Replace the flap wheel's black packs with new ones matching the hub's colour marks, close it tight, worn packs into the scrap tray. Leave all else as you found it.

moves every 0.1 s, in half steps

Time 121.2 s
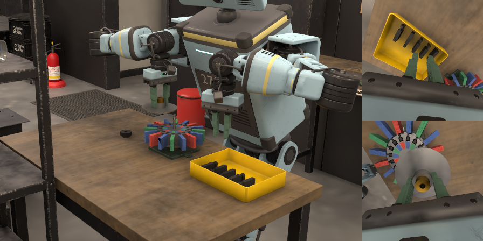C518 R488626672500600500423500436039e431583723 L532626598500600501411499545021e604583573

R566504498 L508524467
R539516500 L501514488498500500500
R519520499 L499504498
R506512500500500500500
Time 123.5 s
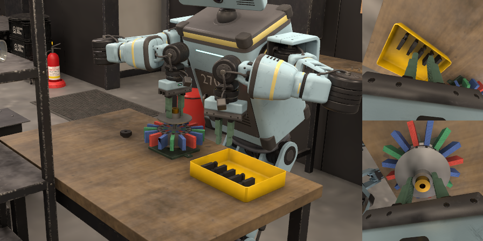C518 R498636672500600500423500436039e434588715 L533629593500600500411500545021e607584574

R500502500
R500504500
R500508500
R500510500
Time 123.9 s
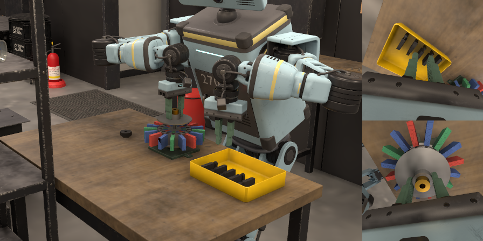C518 R498637672500600500423500436039e434589715 L533629593500600500411500545021e607584574

R500510500
R500510500
R500510500
R500510500
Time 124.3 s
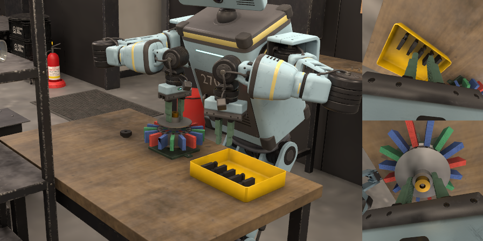C518 R498639672500600500423500436039e434590715 L533629593500600500411500545021e607584574

R500508500
R500508500
R500510500
R500510500
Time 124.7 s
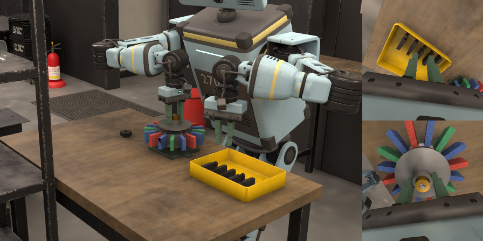C518 R498642672500600500423500436039e435592716 L533629593500600500411500545021e607584574

R500510500
R500510500
R500510500
R500510500
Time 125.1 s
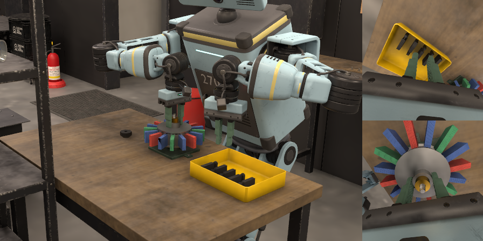C518 R498644672500600500423500436039e435593716 L533629593500600500411500545021e607584574

R500508500
R500504500
hold
hold
R500498500500500500500
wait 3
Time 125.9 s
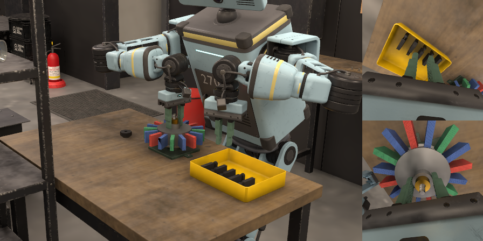C518 R498645672500600500423500436039e435594716 L533629593500600500411500545021e607584574

R500500500500500500517
hold
hold
hold
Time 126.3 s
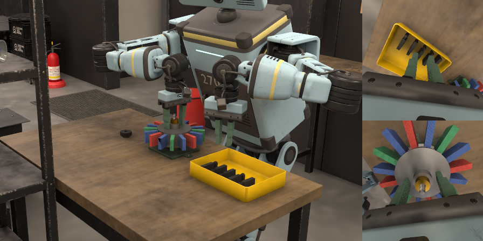C518 R498645672500600500423500436056e435594716 L533629593500600500411500545021e607584574

R500492500
R500470500
R502446500
R500430502
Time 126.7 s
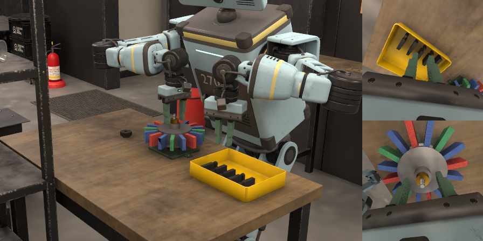C518 R498639672500600500423500436056e434590716 L533629593500600500411500545021e607584574

R494430507500494500506
R480452516500482500500
R460482527500466500500
R438516542502446500500
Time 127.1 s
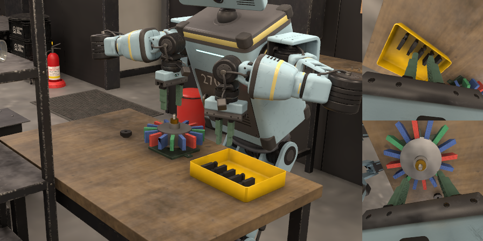C518 R493628675500600500433500426062e432585721 L533629593500600500411500545021e607584574

R422540555502432500500
R415548559500428500500
R418548558500426500500e481522625
R419548558500426500500
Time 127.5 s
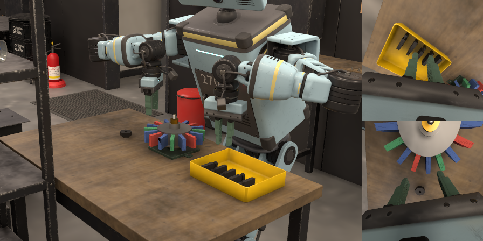C518 R475638687501600500480500402062e426591746 L533629593500600500411500545021e607584574

R420546556500428500500
R420548554500428500500
R420550554500428502500
R439548545500444502500
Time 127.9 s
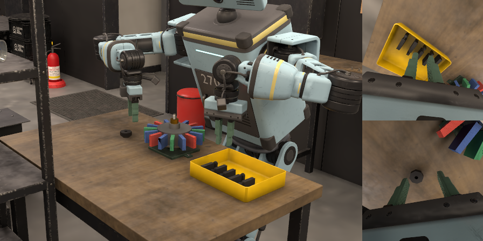C518 R458649700501600500534500406062e428595771 L533629593500600500411500545021e607584574

R463546526500466500500
R483534510502484500500
hold
R500500498500498502500
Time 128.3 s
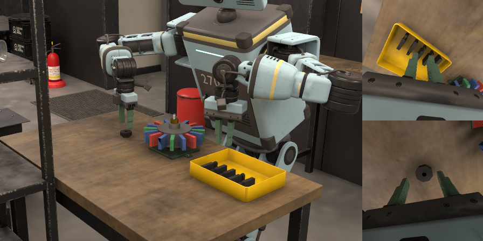C518 R453656704500600501549500413062e430596777 L533629593500600500411500545021e607584574

hold
R500500500
hold
R500502500
R501510496
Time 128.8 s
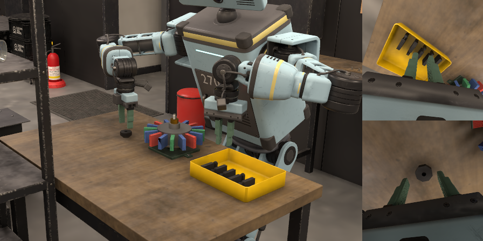C518 R453656704500600500549500413062e430596777 L533629593500600500411500545021e607584574

R500520494
R499530496
R500536500
R500536502
